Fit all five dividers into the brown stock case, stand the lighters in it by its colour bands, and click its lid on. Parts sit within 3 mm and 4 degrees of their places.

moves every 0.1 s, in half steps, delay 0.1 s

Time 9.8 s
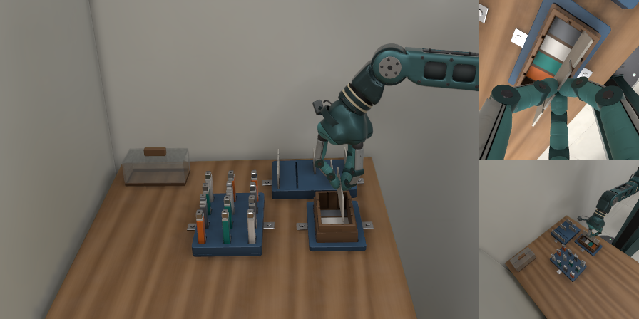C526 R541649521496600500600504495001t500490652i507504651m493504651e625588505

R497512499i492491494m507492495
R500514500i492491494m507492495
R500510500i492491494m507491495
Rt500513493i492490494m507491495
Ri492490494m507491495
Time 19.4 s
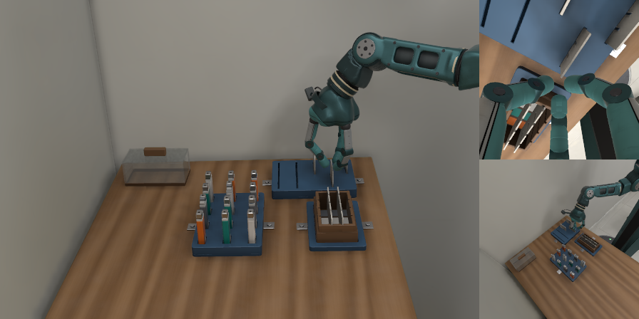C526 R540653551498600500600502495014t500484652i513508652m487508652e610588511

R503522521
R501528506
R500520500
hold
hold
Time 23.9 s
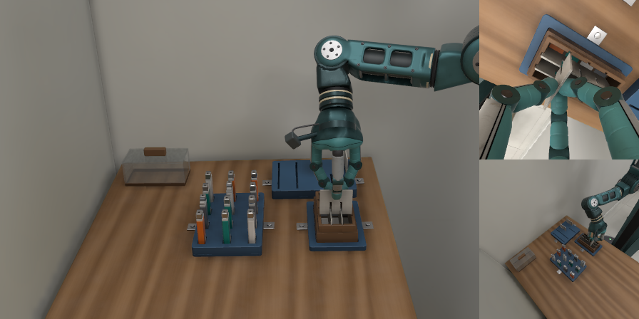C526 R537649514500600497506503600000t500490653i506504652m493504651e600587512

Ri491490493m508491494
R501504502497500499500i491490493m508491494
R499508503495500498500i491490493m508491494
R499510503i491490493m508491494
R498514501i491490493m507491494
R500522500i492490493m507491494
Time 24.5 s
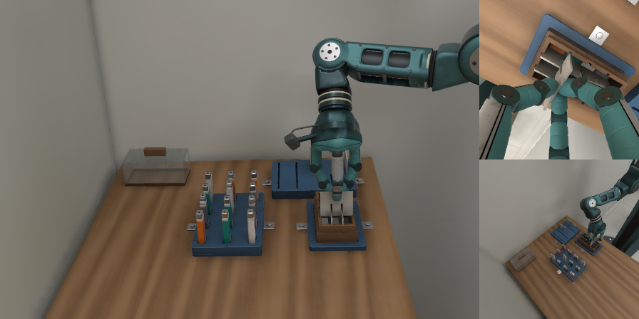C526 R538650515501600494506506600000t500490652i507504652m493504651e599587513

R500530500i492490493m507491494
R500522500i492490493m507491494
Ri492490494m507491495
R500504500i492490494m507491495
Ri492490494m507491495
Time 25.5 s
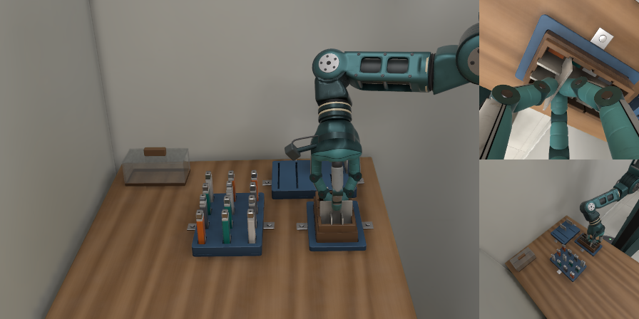C526 R538655515501600494506506600001t500490653i507504652m493504651e599587513

Rt500499500i502501500m499501500
Rt500498499i503501500m498501500
Rt500497499i504502500m496502500
R500492500i504503500
R500478500t500499500i504503501m496502501
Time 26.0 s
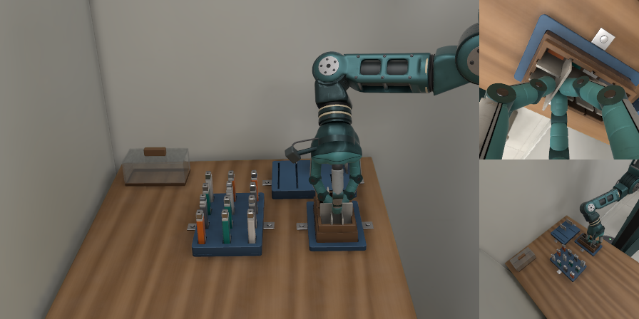C526 R538657515501600494506506600006t500486652i508505651m491505651e599587513

R497470495503500501500i503502501
R498472487505500502500
R499484485507498501500
R499496485507498501500
R499512489
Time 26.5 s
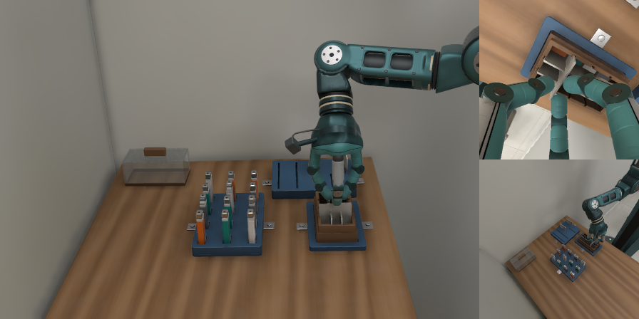C526 R537651513500600498506502600012t500485652i513507652m488507652e601587512

R500522496503500501500
R500530500
R500532500m499501501
R500526500
Rm498501502
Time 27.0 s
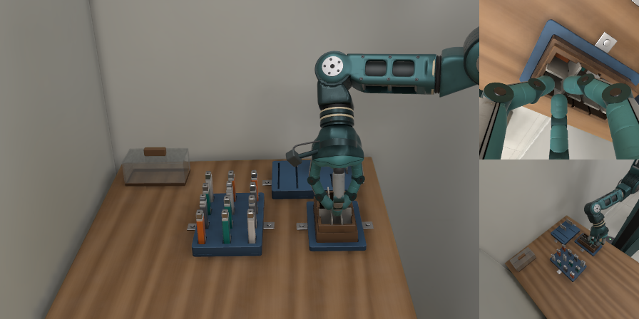C526 R537656511500600500505500600012t500485652i512507652m488507651e601587511

Ri502501502
hold
Ri503502502m497502502
R501500502
R501490502m497502502
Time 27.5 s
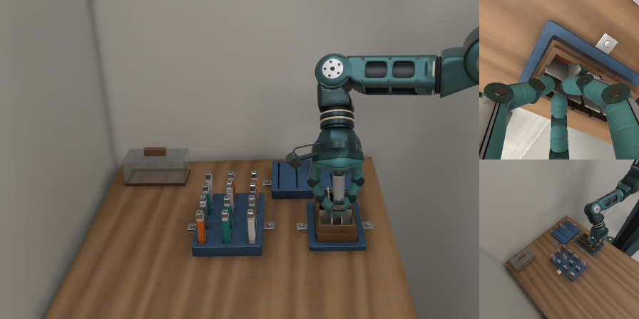C526 R537656511500600500505500600011t500485652i512507652m488507652e601587511

R499484512499508498500i503502502m497502502
R500482527500518500500i500500501m500500501
R499486552500536500500i499499499m501499499
R498492572500552500500
R496494587500562500500
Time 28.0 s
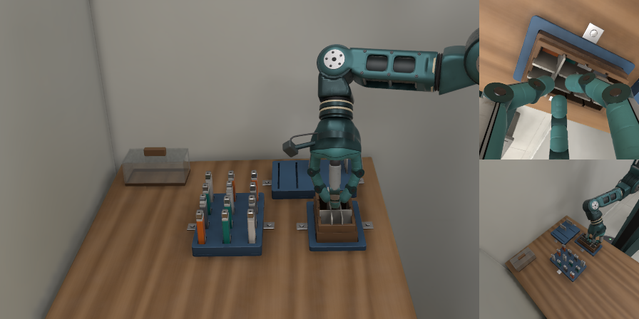C526 R537653517500600500519500598015t500485652i514508654m486508654e602587512

R495496589500562500500
R495498589500562500500
R496498587502562499500
R496498587503562501500
R494498588503562501500
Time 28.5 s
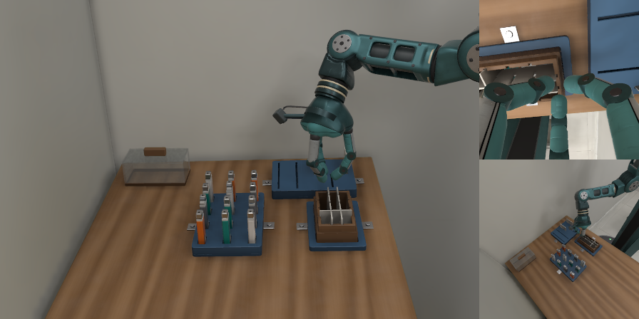C526 R536652540501600499569500572014t500485652i513508652m487508652e602587516

R495500589503564501500
R497502589502564499500
R496502587500562500500
R496504587500560500500
R497508571503548501500
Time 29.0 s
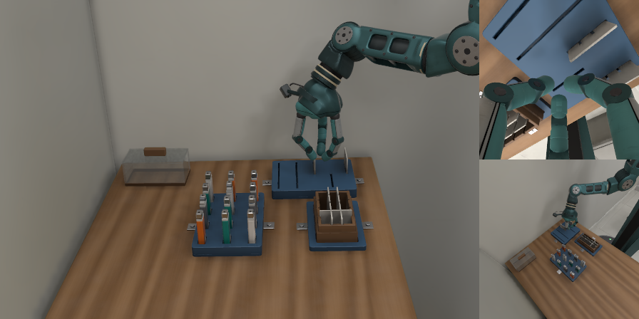C526 R535652562500600499596500528014t500485652i513508652m487508652e599586523

R496512546503534501500
R498522523502518499500
R499528507
R502522499
R500510500
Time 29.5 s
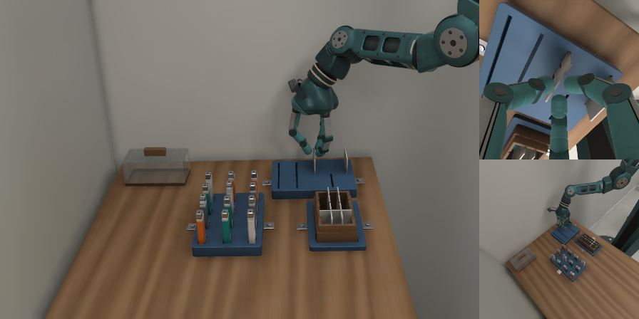C526 R534657575500600499600500495014t500485652i513508652m487508652e595584528

R500502500
hold
Rt500501500i499499500m501499500
R500504500t500505500i496498500m504498500
R499510503
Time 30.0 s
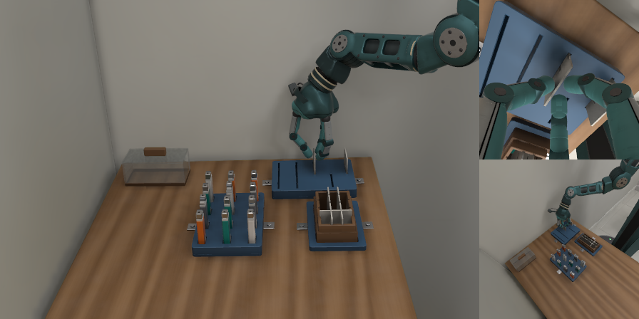C526 R534658575500600500600500495013t500485652i513507652m487508652e595584528

R499510503t500505500i496498500m504497500
Rt500499500i496497500m505497500
Rt500499500i501500500
Rm506497500
Rt500506498i495497497m505497497
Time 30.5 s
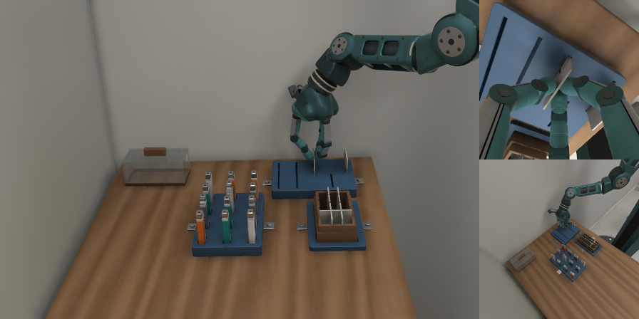C526 R534660575500600500600500495005t500487653i509505653m492504653e595583528

R500500500t500510495i489494494m509495493
R500484500t500513493i485491491m512493490
R500462500t500512494i487493493
R500456491501492502500
R502464477500482500500
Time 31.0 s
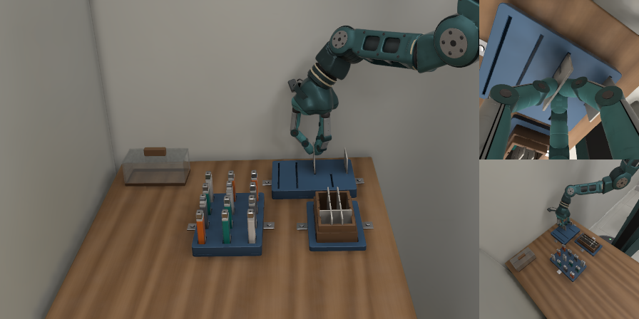C526 R534655575500600500600500496000t500489652i506504651m494503652e595584528

R503472456498464501500
R504476440498448501500i488493492
R505480428498440501500
R506482426498438501500
R506486426498436501500
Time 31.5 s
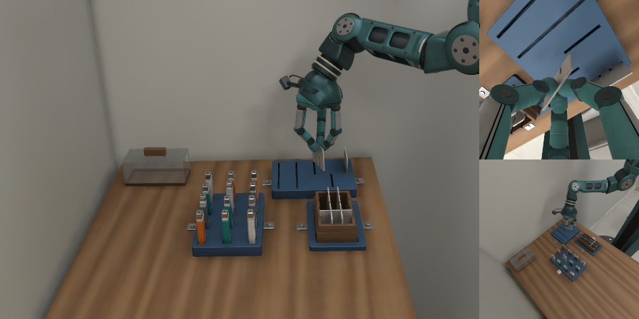C526 R535648561499600499593501536000t500489652i506503651m494503651e599586523

R504488427498436501500
R506490426496438500500
R506494426496438500500
R504498427498438501500
R504500427498438501500
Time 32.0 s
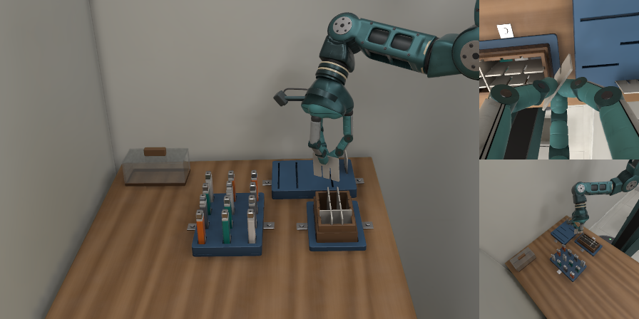C526 R536645541499600498558502582000t500489652i506503651m494503651e600587518

R506502426498438501500
R505502428496440502500
R505504442497450499500
R503504461497466499500
R501502479498482501500
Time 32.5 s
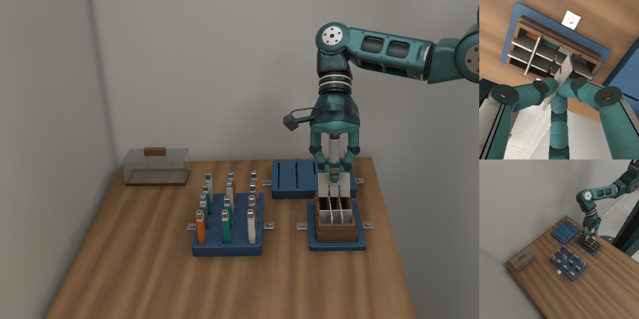C526 R538646524500600497510503599000t500489652i506503651m494503651e599587515

hold
hold
R501504502498500501500
R500508500498498505500
R498514501
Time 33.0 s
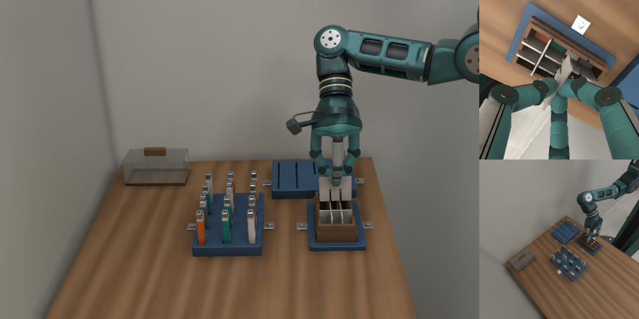C526 R538646522499600495504505600000t500489652i506503651m494503651e599587515

R500518500
R500514500
hold
hold
hold
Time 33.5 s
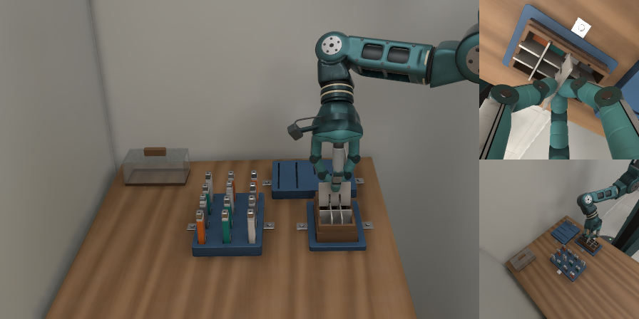C526 R538649522497600495504505600000t500489652i506503651m494503651e600587515

R501504502497502499500
R502508504494502501500
R500512504
R499514503
R500524500
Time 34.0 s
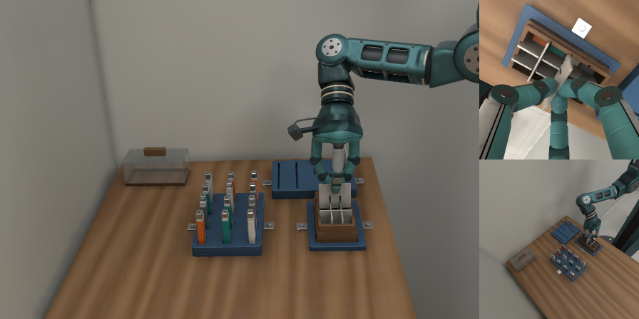C526 R538651523497600492504508600000t500489652i506503651m494503651e599587515

R502530499
R502524499
hold
hold
hold
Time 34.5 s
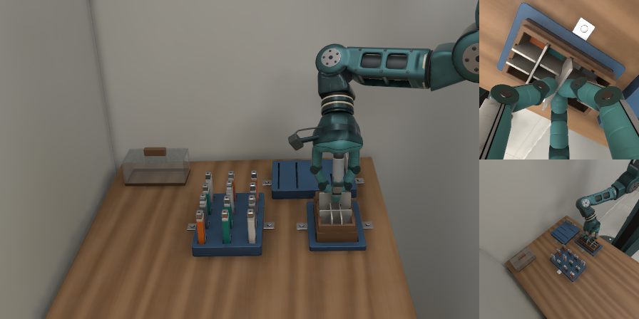C526 R538655522497600492504508600000t500489652i506503651m494503651e599587515

R498506501t500506498i494497497m506496497
R498512501t500499500i499500500m501500500
Ri501500500m499500500
R500506500t500499500i501501500m499501500
Rt500499499i502501499m498501499
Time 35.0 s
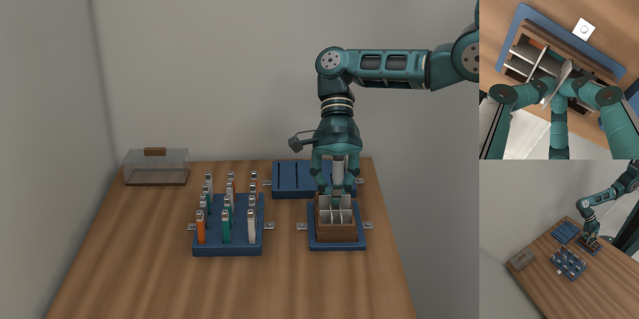C526 R538656522497600492505508600002t500487653i507504652m494504651e598586516

R500500500t500498499m497502500
R500490500t500497499i502501500m496502500
R500476500t500498500m496502501
R499470494504500498500t500500501i502501501m497502501
R498474487509502496500t500501500i503502501
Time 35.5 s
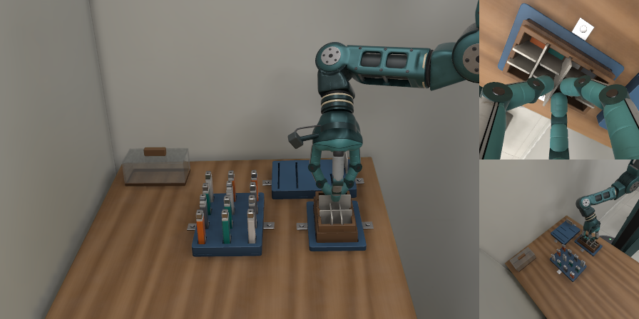C526 R538653522497600493505508600009t500484652i509505651m490506651e599587515

R498486483511502495500m498501501
R498498483509500496500
R497514490505500497500
R498524496i501501500
R500530500
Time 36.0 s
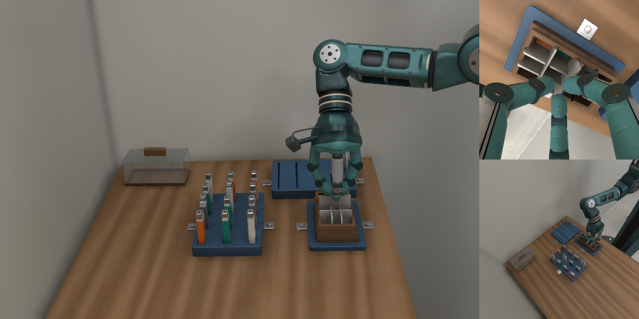C526 R538653519500600500505500600011t500485652i512507652m488507652e600587513

R501532502i501501501m499501501
R501524502
Rm498501501
Ri502501502
Rm497502502
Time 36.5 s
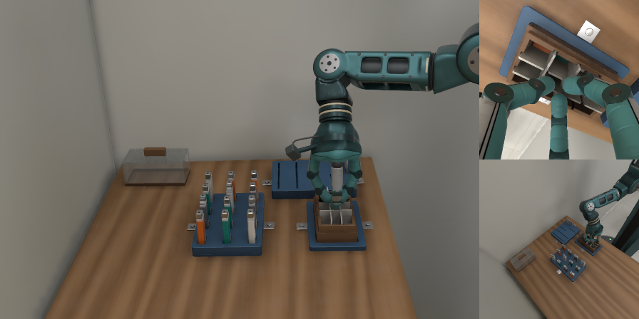C526 R537656519500600500506500600011t500485652i512507651m489507651e599587514

R502508499i503502502
R502498499
R503488501m496502502
R503482512500510500500i503502502
R507484528500522500500i499500500m501500500
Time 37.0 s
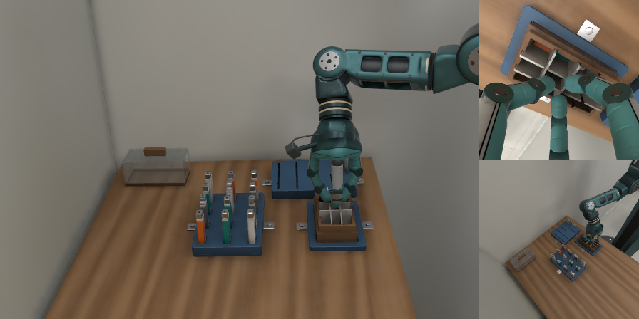C526 R538655519500600500506500600015t500485652i514508653m486508653e599587513

R513488549500540500500
R517492567500554500500m502499499
R519496575500560500500
R518498578500562500500
R518498578500564500500
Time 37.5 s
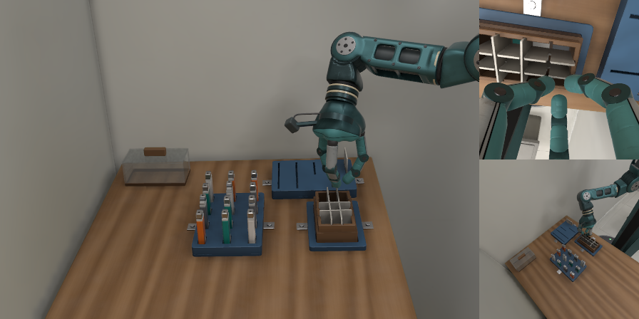C526 R541652535500600499548501588013t500485652i513508653m487507652e604587514

R520498577502564499500
R520498577502562499500
R519500575503560501500
R519502575503562501500
R519502575502562499500
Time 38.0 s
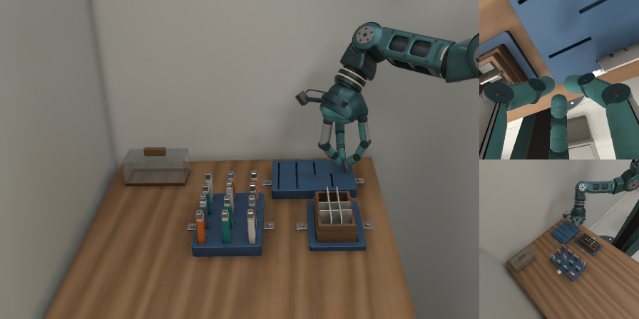C526 R546652555500600499588501548013t500485652i513508653m487507652e606588516

R520502577502562499500
R518504573502560499500
R515510557502546499500
R510514538500530500500
R504524518502516499500
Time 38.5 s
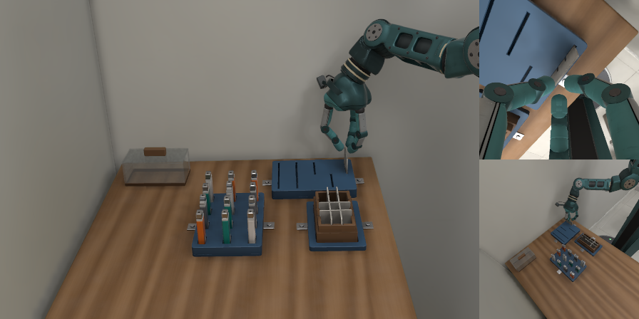C526 R551654573500600499600500499013t500485652i513508653m487507652e606587519

R501528506
R499520498
R499506498501498502500
hold
hold
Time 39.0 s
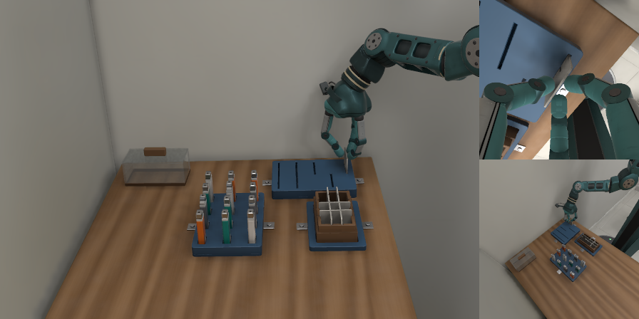C526 R551658574500600500600500495013t500485652i513508653m487507652e605587520

R500506500t500502500i496498499m502499500
R500510500t500504500i494497499m504498500
hold
R499502498t500504500i496497500m504497500
Rt500499500i500500499m505497500
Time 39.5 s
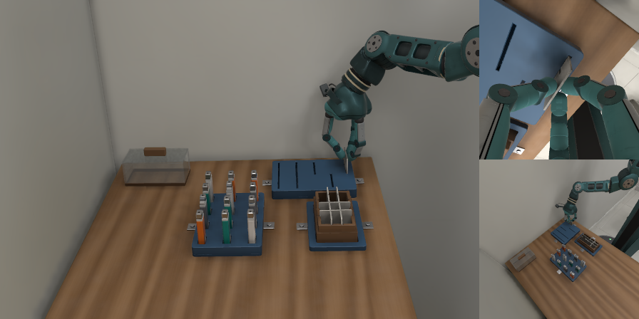C526 R551659575500600500600500495006t500488652i509505653m490506653e605587521

Ri501500500
Rt500501499i498499499m502499499
R500498500t500507498i493496497m505497496
R500480500t500511495i488493493m510494493
R502462499t500512494i486492492m513492491
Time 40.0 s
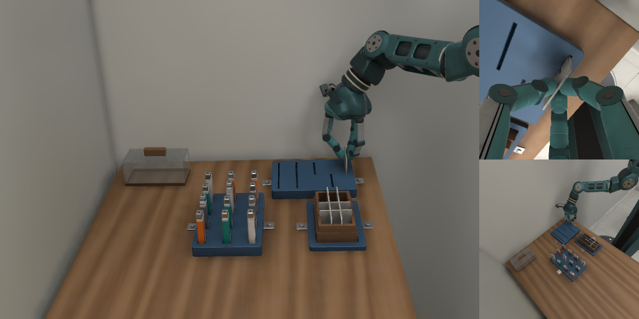C526 R551659574500600500600500495003t500488652i508505652m493504653e605587520

R498458492500490500500
R494466478500478500500
R487476460498460501500m512493492
R484482445498446501500
R482484440498438501500
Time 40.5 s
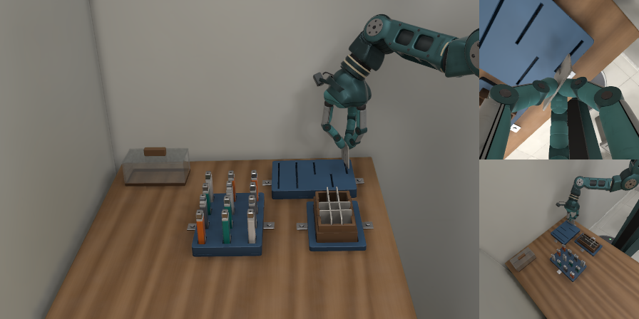C526 R549650568499600500599501516000t500490652i506504652m494504652e606587518

R481484438498438501500
R479486439498438501500
R482488440498438501500
R482490440496438502500
R481492438496438502500
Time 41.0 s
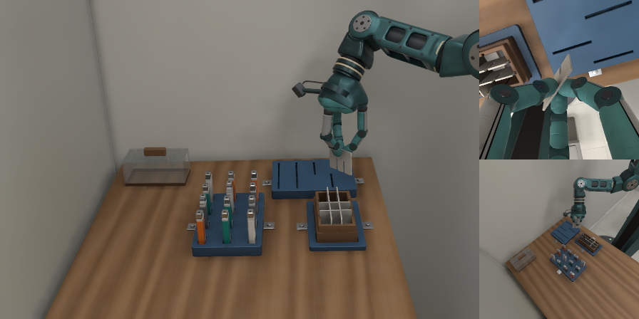C526 R545646552499600499574502568000t500490652i506504652m494504652e605587517

R481496438497438499500i488493492m511492492
R482498440498438501500m511492493
R482498440498438501500
R483500442496440502500m511492493
R486504453498452501500m511492492
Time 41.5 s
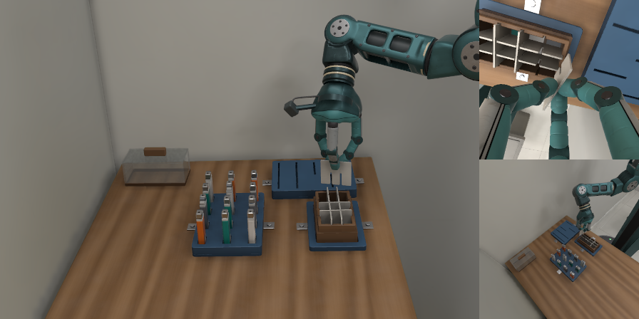C526 R540645535499600497525503597000t500490652i506504652m494504652e600587518

R490504471498470501500m511492493
R496502487497486499500t500511494m511492493
R500500496m510492493
Rm510492493
R500500500t500511495m513493492
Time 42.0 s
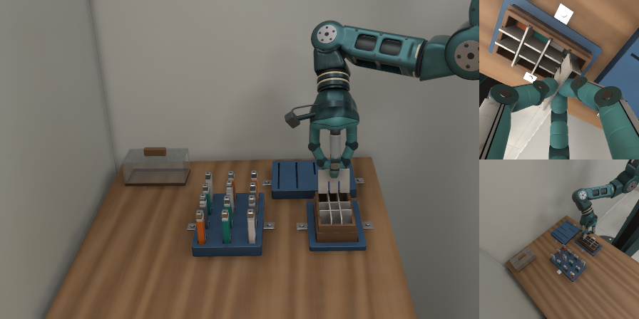C526 R538646530500600496505504600000t500490652i506504652m494504652e597586518

hold
R500502500501500502500
R501506502504500503500
R503514501
R502520499
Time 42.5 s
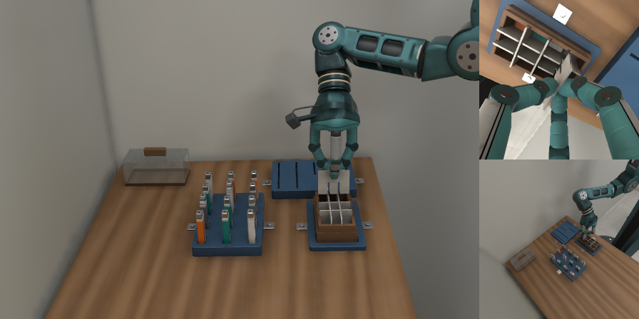C526 R538647530499600497505503600000t500490652i506504652m494504652e597586517

hold
R500506500
hold
hold
hold
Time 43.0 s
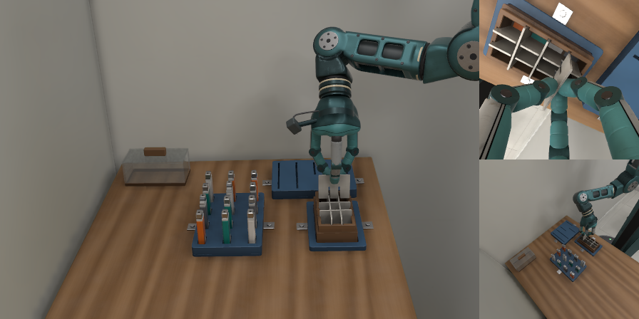C526 R538649530499600497505503600000t500490652i506504652m494504652e597586517

R498504501
R498506501497500499500
R498510501
R498516501
R498524501
R500530500
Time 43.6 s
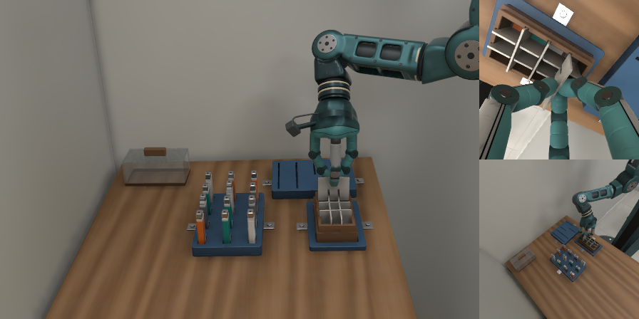C526 R538651530499600496505504600000t500490652i506504651m494504652e596586518

R501522502
R501510502
hold
hold
R500508500t500509495i489494493m511494493
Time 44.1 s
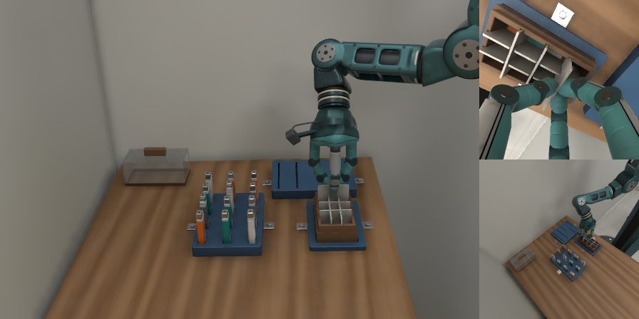C526 R538655530499600496505504600000t500490652i506504651m494504652e596586518

R500514500t500504497i496498497m504498496
Rt500498500i504502500m496502500
Rt500496500i507504501m493504501
Rt500496501i507504502m493504502
R500500500t500497500i506503501
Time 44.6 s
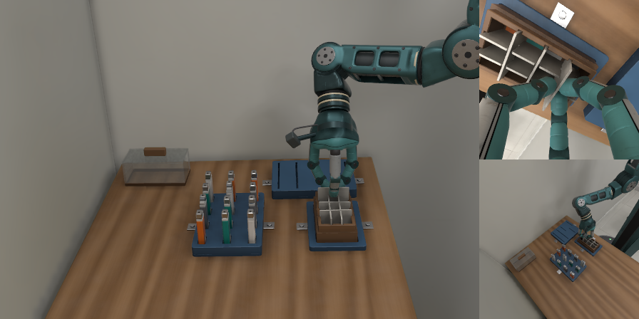C526 R538656530499600496505504600004t500488652i508504651m492505651e596586518

R500490500t500499500i505503502m494503502
R502478499i505503502
R499472494503500501500i501500500m498501500
R498474487504500500500i499499500m501499500
R499486485505500497500
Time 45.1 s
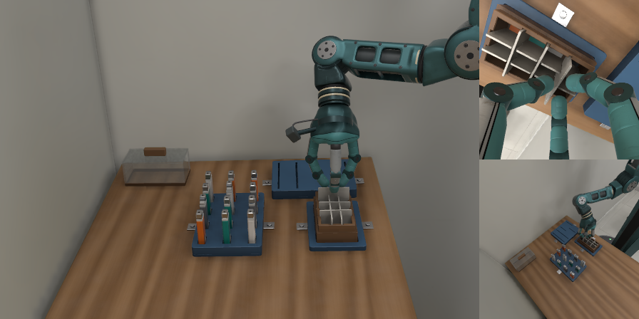C526 R538653529499600497505504600017t500484652i515509653m485509653e597586517

R502500486505500497500i498499500
R500514491
R498522496
R498530501
R500534500
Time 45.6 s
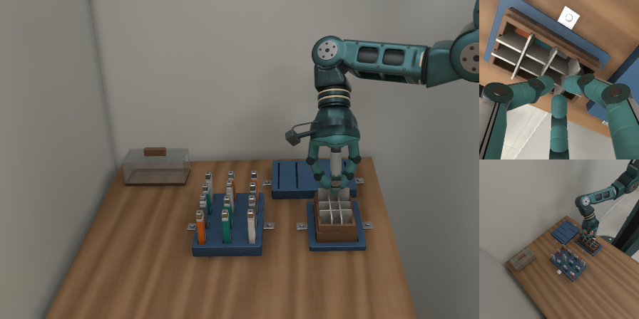C526 R538653527500600500505500600013t500484652i512507652m487508653e597586516

R502524499i501501500
Rm499500500
Ri502501501
hold
R502508499t500497500i506503501m495503501
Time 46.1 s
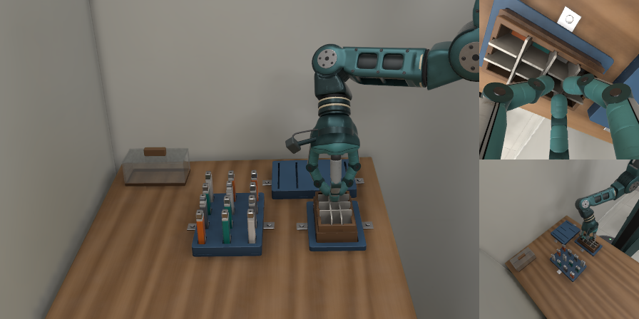C526 R538656527500600500505500600012t500485652i512507651m488507651e597586516

R502498499t500496500i507504502m494504502
R500486500i508505502m493504502
R487478506500508500500
R473476513500520500500i501500500m499500500
R452478524500538500500i498499500m501499500
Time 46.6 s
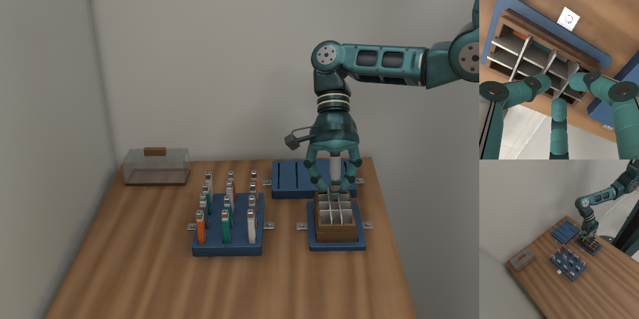C526 R537654527500600500507500600025t500481652i519511653m482511653e597586516

R435482532500552500500
R425482537500558500500
R423484538498560501500
R425484537501560502500
R426486536501560502500
